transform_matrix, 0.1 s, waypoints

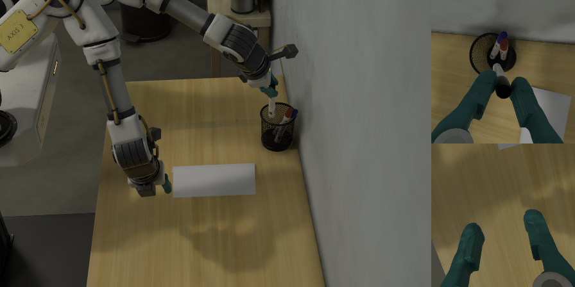R 389 -202 156, 13 36 -92, 99 -3 13, 40. L 665 25 243, 43 31 -85, -11 -92 -38, 13. Camera 501 -1191 1175, 2 74 -67, 100 -4 -2
right matrix: -0.019 0.991 0.129 0.389 0.932 -0.029 0.360 -0.202 0.361 0.128 -0.924 0.156; gripper: 0.040
left matrix: 0.897 -0.110 0.428 0.665 -0.258 -0.917 0.305 0.025 0.358 -0.384 -0.851 0.243; gripper: 0.013

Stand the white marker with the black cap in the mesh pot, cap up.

right matrix: -0.019 0.991 0.129 0.389 0.933 -0.029 0.360 -0.202 0.360 0.127 -0.924 0.156
left matrix: 0.898 -0.110 0.426 0.669 -0.254 -0.920 0.299 0.044 0.359 -0.376 -0.854 0.190; gripper: 0.000
